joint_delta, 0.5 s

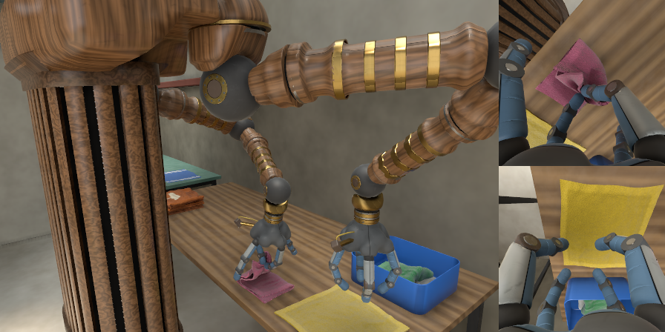R joints 70 98 -135 136 60 -54 33, 393 -353 149, 0 0 -100, 77 64 0, 70, tips 0 -45 179, 45 0 179, 0 45 179, -45 0 179. L joints 10 74 -123 118 65 -83 23, 363 -9 81, 2 24 -97, 7 97 24, 0, tips 0 12 176, 115 0 177, 0 -8 173, -129 0 171. Torso joints 459. Base. Camera -314 -770 649, 62 76 -22, 77 -64 -4

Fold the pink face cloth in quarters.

R500500500500500500500501t500500500i500500500m500500500r500500500 L461479518455505497495500t500487491i500500500m500517488r500500499
